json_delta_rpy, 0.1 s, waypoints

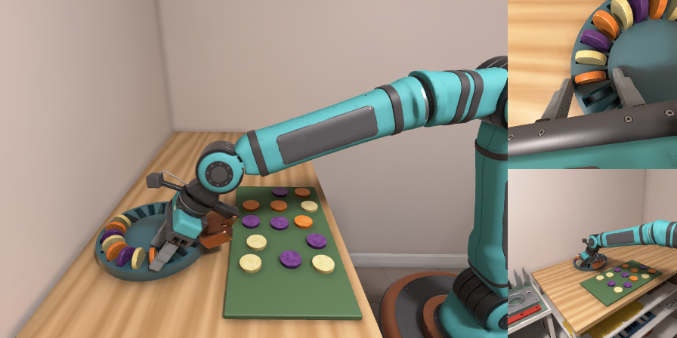R 924 67 44, 59 12 -80, 20 -98 0, 58. Base. Camera 757 516 455, -5 -89 -45, -100 5 1

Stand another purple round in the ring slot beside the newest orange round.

{"arm": {"position": {"x": -8.2, "y": -4.2, "z": 27.2}, "rotation": {"roll": 0.1, "pitch": -0.1, "yaw": 0.0}}, "base": {"forward": 0.0, "left": 0.3, "turn_left": 0.0}}
